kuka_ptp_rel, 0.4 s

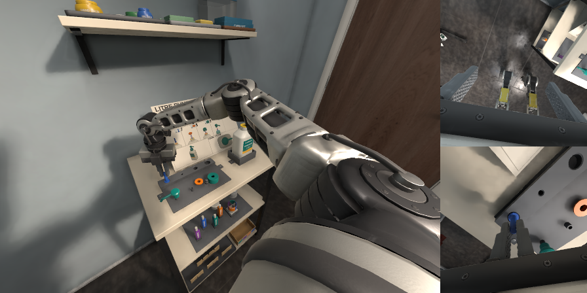R joints 99 36 -117 74 -77 71 -102, 538 -243 65, 0 0 -100, -69 -72 0, 11. L joints 128 26 -109 77 -57 97 -133, 477 139 333, 0 0 -100, 0 -100 0, 110. Torso joints 377. Base. Head -49 34. Camera 99 -67 470, 54 -63 -56, -76 -66 0

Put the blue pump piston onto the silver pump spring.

R: PTP_REL {A1 7.13, A2 6.71, A3 -1.15, A4 4.36, A5 1.88, A6 4.60, A7 -3.20}
R: GRIP(8.0)
L: PTP_REL {A1 0.01, A2 -0.09, A3 0.02, A4 -0.14, A5 0.03, A6 0.07, A7 -0.03}
